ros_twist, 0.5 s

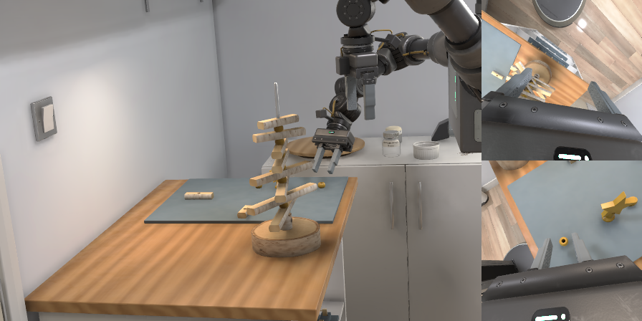R 477 -231 63, 29 65 -70, 91 -41 1, 39. L 342 259 322, 0 0 -100, -34 94 -1, 110. Base. Camera 268 1805 611, 21 -95 -24, -98 -19 -8

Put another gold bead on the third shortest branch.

right_twist: {linear: {x: 0.009, y: 0.021, z: -0.053}, angular: {x: 0.00, y: 0.00, z: 0.00}}
right_gripper: {position: 0.039}
left_twist: {linear: {x: 0.000, y: 0.000, z: 0.000}, angular: {x: 0.00, y: 0.00, z: 0.00}}
left_gripper: {position: 0.110}
cmd_vel: {linear: {x: 0.000, y: 0.000}, angular: {z: 0.000}}
